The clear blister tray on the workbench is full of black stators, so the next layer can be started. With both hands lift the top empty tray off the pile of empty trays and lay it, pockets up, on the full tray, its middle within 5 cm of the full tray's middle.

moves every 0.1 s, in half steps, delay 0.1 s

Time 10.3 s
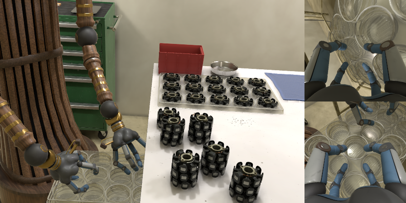C528 R441741536551571549513550414078t500452679i549500679m501550679r451499679e345616543 L496741554549571449414550487079t500549679i549500679m500451678r450500679e424632668

Rt500500499i497500499m498495498r505502498 L500500502t500495498i496500498m500503498r506502498
Rt500503498i493500497m498490496r510502496 Lt500490497i492500497m500508497r511502496
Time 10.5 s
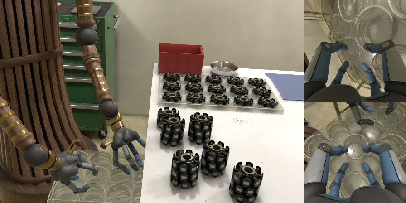C528 R441741536551571549513550414073t500455678i545500679m502548679r452498679e346616543 L496741554549571449414550487075t500549679i545500678m500454678r451499679e424632669

R498496502t500507498i489500496m498487495r514502495 L498498502t500489496i490500496m500511496r514502495
R496490502i492500497 L496490502t500488496i490500497m500510497r515503495
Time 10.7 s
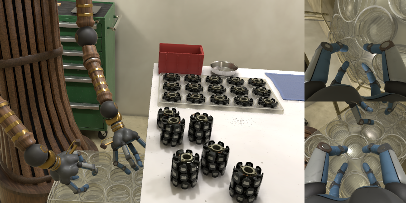C528 R441741536551571549513550414069t500457677i541500677m503546678r454497678e346616543 L496741554549571449414550487068t500547678i540500676m500459676r452498678e424632668

R492480501t500506499i493500498m497486496r514503496 L494482501t500490497r515505495
R484470501t500504499i496500499e459496486 L486474503i497500500r514507496
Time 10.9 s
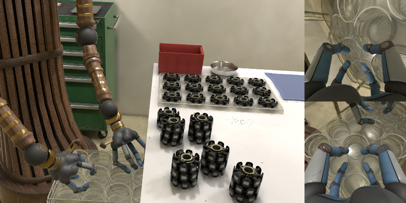C528 R441740536550571549513550414064t500461676i535500675m504545677r456496678e344616543 L495740554549571449414550487060t500545678i534500674m500465674r453496678e424632669

R478466502 L478468502m500501500
R478470502 L478470500
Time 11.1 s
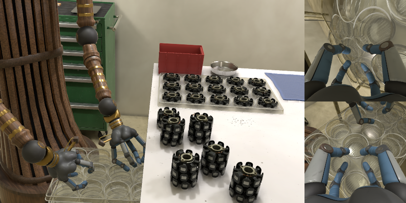C528 R439737536550572548513549414059t500464676i533500674m505543677r457495678e339616542 L493737554549571449414550487059t500545678i533500674m500467674r453496678e425633672

R484478503 L484480501
R492486501 L492490501r515509496
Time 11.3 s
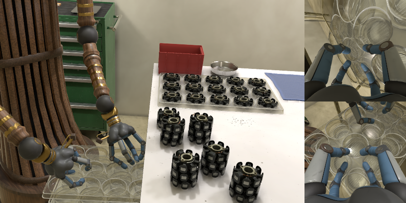C528 R437735536550572548512549414059t500464675i532500674m505543677r457495678e333616541 L491734554549571449414550487059t500545678i533500675m500467674r453496678e425633675

hold
hold
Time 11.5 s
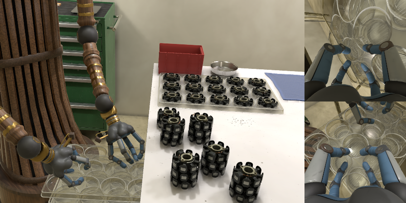C528 R436733536550572548512549414059t500464675i532500674m505543678r457495678e331616541 L490733554549571449414550487059t500545678i533500675m500467674r453496678e425633676

hold
hold
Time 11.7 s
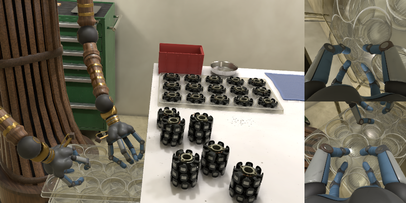C528 R436733536550571549513550414059t500464675i532500674m505543678r457495678e331616541 L490733554549571449414550487059t500545678i533500675m500467674r453496678e425633676

hold
hold
hold
hold
hold
Lr515510495
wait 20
R484482503 L484484501
R468466503 L468468501
